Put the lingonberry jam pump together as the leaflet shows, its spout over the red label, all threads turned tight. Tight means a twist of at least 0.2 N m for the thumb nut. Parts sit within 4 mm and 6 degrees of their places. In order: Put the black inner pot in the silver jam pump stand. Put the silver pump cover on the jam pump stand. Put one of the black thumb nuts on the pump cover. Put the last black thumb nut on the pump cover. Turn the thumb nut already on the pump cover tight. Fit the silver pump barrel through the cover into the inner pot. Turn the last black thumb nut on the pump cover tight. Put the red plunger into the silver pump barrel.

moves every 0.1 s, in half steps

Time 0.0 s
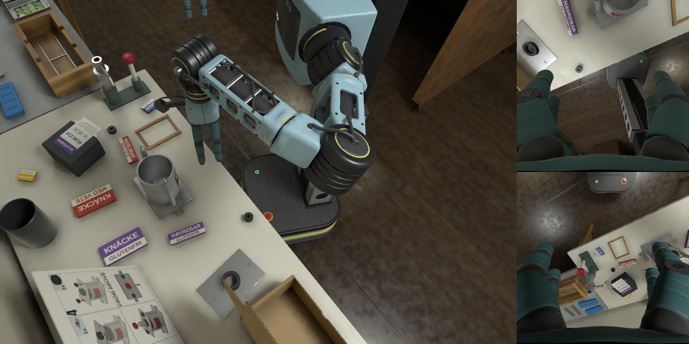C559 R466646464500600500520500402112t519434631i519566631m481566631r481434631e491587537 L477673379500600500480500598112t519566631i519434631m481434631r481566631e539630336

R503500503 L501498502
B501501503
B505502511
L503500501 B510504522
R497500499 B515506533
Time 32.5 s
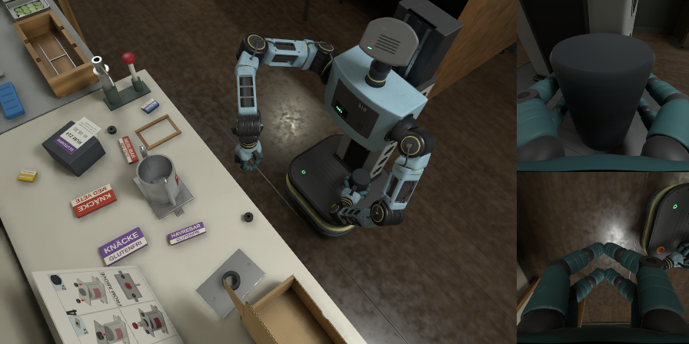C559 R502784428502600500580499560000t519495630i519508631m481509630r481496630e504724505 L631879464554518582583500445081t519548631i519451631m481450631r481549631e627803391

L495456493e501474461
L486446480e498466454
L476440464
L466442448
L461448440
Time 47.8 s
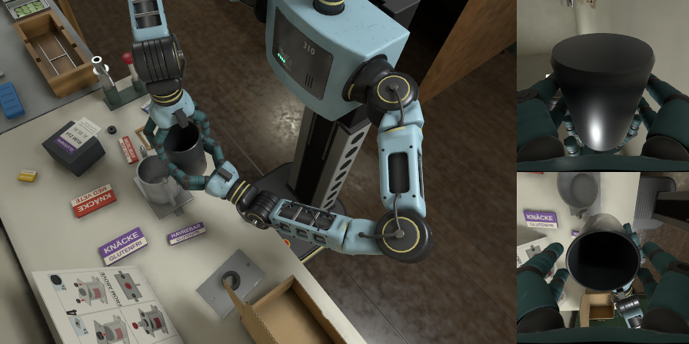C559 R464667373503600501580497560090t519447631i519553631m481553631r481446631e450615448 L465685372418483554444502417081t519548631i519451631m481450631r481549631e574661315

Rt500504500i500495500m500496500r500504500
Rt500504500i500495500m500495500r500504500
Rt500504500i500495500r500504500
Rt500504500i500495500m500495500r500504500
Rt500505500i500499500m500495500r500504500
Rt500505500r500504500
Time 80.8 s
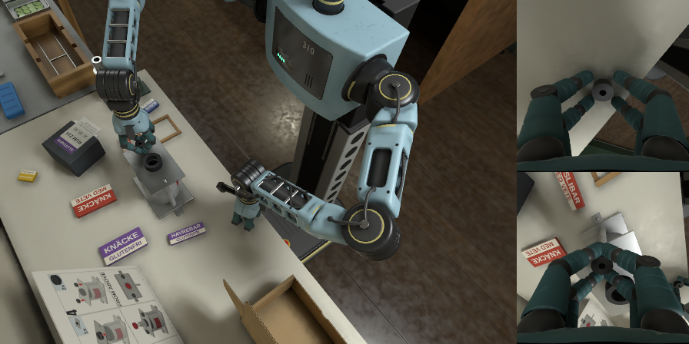C559 R430707395500600499600500508000t519496630i519504629m481508631r481496631e438633470 L502743360500600500543500590022t519519631i519481631m481481631r481519631e558659316

R501500502502640499500
R501500504502642499500
R503500503500642500500
R503500503500642500500
R503500503500634500500
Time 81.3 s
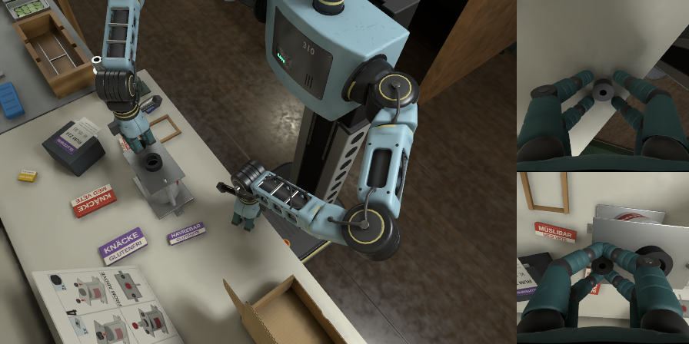C559 R430707395500600500561500421000t519496630i519504629m481508631r481496631e438630469 L502743360500600500543500590022t519519631i519481631m481481631r481519631e558659316

R503500503500596500500
R503500503500554500500
hold
hold
hold
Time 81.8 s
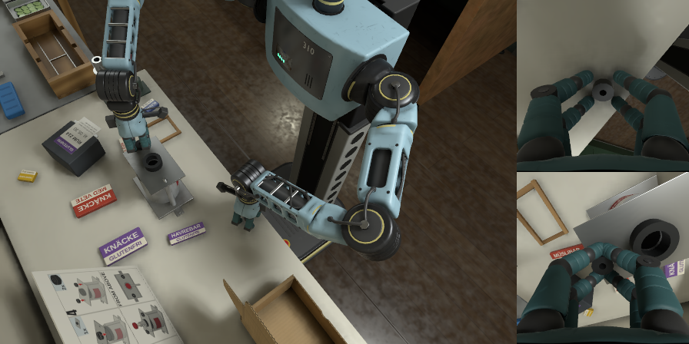C559 R430707395500600500522500402000t519496630i519504629m481508631r481496631e438630468 L502743360500600500543500590022t519519631i519481631m481481631r481519631e558659316

hold
R503498503500494500500t499502499i500497499m500493497r500506497 Lt500494500i500505500m500505500r500496500
R503498503500480500500t499497500i500502500m500498499r500500499
R503498503500442500500t499491501i500509502m500505500r500492500 Lt500494500r500496500
R503498503500402500500t500489501i500510501m500507500r500490500e499504498 Lt500494499i500505500m500505500r500496500
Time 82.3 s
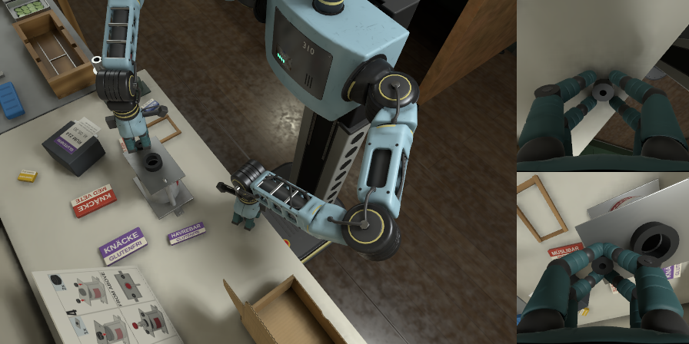C559 R430707395500600500532500405000t519494630i519506630m481508631r481494631e438630468 L502743360500600500543500590013t519514631i519485631m481485631r481516631e558659316

R503498503500372500500t500489501i500510501r500490500 Lt500494499i500505500m500505500r500496500
R501498502500358500500m500505500r500491500 Lt500495500r500496500
R501500502500354500500t500498500i500502500m500502500r500496500 Lt500496500i500505500m500505500r500496500
R500500500500354500500t500501500r500499500 Lt500496500i500505500m500505500r500496500
R501500502500354500500r500502500 Lt500496500i500505500r500496500
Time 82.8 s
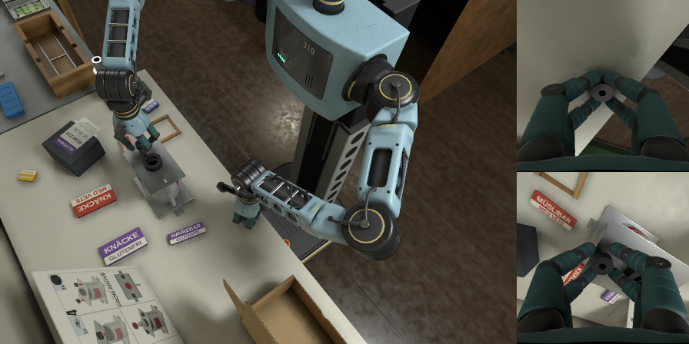C559 R430707395500600500596500472014t519484631i519515631m481515631r481484631e438632469 L502743360500600500543500590000t519507631i519491631m481491631r481511631e558659316

R503498501500354500500 Li500505500m500505500r500496500
R503498501500354500500e499506498 Li500500499r500495500
R503498501500354500500 Lt500497498i500505497m500504498r500496498
R503498501500354500500 Lt500496498i500507497m500506497r500495498
R503498501500354500500 Lt500495498i500509497m500507497r500494497
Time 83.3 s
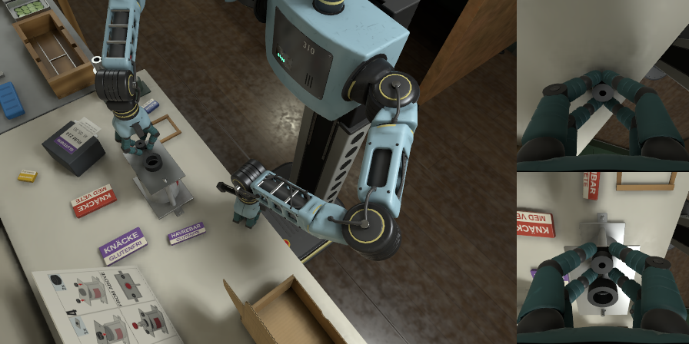C559 R430707395501600500573499568013t519485631i519515631m481515631r481486631e437634469 L502743360500600500543500590000t519506631i519492631m481493631r481508631e558659316

R501498502498354501500
R501498502498354501500
R501498502498354501500e499506498
R503498501500354500500
R503498501500354500500
